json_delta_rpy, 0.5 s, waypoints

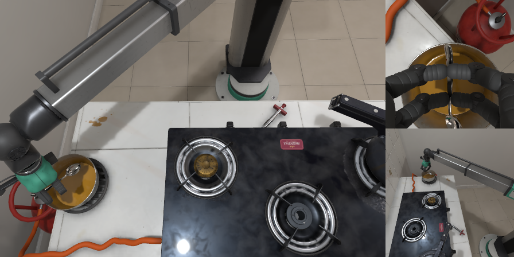R 914 -759 131, 20 -19 -96, -68 -73 0, 0, tips 18 -8 130, 18 4 130, -18 8 130, -18 -8 130. Camera 1014 -342 785, -39 -4 -92, -1 100 -4

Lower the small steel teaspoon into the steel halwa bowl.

{"arm": {"position": {"x": 0.1, "y": -0.2, "z": -58.2}, "thumb": {"thumb_x": 0.0, "thumb_y": 1.9, "thumb_z": -0.7}, "index": {"index_x": 0.0, "index_y": -2.8, "index_z": -1.5}, "middle": {"middle_x": 0.0, "middle_y": -2.6, "middle_z": -1.4}, "ring": {"ring_x": 0.0, "ring_y": 2.9, "ring_z": -1.6}}}
